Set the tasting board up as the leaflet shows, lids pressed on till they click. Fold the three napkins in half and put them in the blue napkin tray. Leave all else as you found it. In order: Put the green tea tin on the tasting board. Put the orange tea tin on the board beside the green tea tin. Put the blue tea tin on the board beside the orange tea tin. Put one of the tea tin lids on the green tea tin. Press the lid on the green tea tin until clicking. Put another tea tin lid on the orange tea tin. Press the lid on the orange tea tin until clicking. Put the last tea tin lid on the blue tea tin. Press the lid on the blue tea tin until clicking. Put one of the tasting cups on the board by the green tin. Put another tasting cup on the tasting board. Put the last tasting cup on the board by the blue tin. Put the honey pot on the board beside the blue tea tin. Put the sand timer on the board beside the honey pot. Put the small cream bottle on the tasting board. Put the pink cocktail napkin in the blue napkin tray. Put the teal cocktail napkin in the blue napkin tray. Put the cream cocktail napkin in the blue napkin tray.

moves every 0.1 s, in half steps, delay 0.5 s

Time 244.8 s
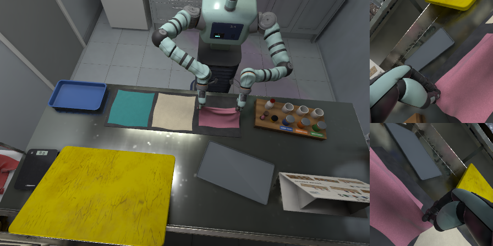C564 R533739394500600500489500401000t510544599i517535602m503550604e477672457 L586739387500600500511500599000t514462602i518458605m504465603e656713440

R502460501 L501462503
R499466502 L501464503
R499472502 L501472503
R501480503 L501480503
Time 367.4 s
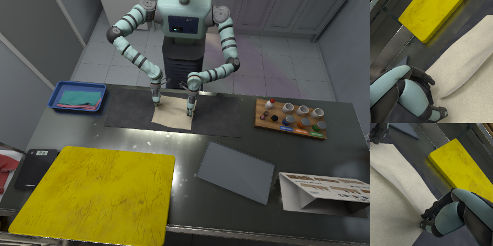C564 R467754404499600496490496401000t513527604i520536603m504536604e414680469 L515756394499600500511500599048t512491604i518430606m503430605e582721456

L502504501
L501504503
L501506503
L501508503
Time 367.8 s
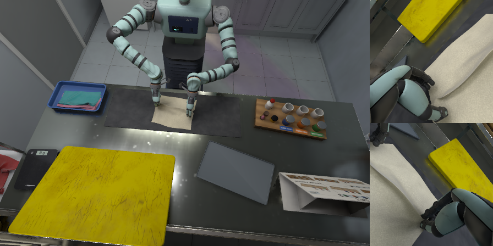C564 R467754404499600496490496401000t513527604i520536603m504536604e414680469 L515757394499600500511500599048t512491604i518431605m503430605e582721456

L501504503
hold
hold
L501498503
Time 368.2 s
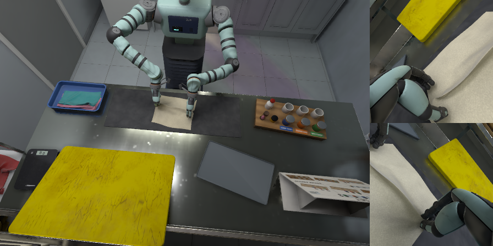C564 R467754404499600496490496401000t513527604i520536603m504536604e414680469 L515759393499600500511500599048t512491604i518431605m503430605e582722456

L501500503
L501500503
L501500503
L499500502
L499502502
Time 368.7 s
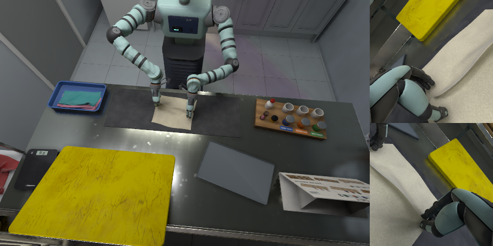C564 R467754404499600496490496401000t513527604i520536603m504536604e414680469 L515760393499600500511500599048t512491604i518431605m503430605e582722456

L501502503501500498500
Lt501500501
hold
Lm501500501
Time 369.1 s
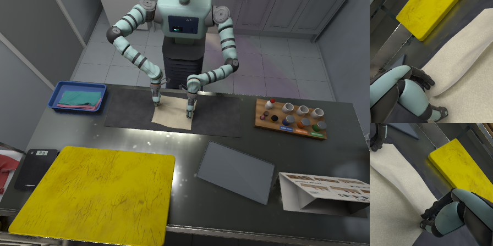C564 R467754404499600496490496401000t513527604i520536603m504536604e414680469 L515761393499600500511500599048t512491604i518431605m503430605e581723457

L501504503
hold
Lm500500501
hold
hold
